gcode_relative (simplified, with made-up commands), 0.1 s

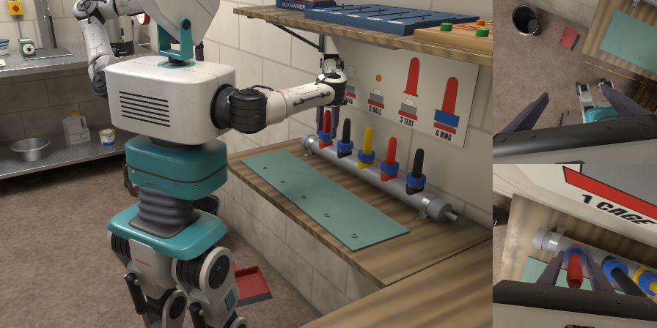R 626 -213 104, 0 0 -100, -28 -96 0, 52. L 328 197 325, 0 0 -100, 0 -100 0, 128. Base. Camera -879 -827 718, 77 49 -42, 54 -84 -1

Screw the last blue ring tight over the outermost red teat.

T1 G91 G1 X0.0 Y0.0 Z0.0 A0.0 B-0.1 C-12.7 S46.7
